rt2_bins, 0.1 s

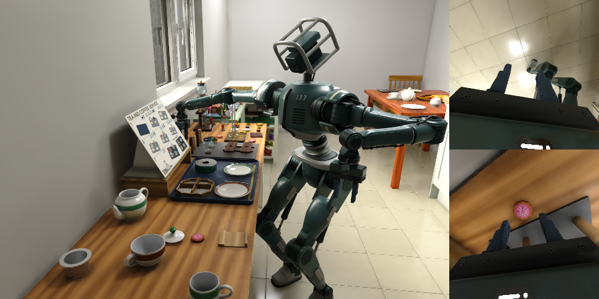R 330 -722 805, -1 0 -100, -83 -55 1, 57. L 239 421 871, 0 0 -100, 33 -94 0, 49. Base. Camera 1134 1095 1411, -49 -81 -33, -85 52 -2

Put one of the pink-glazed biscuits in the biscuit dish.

0 128 128 125 128 128 128 122 128 128 128 128 128 128 141 128 128 128
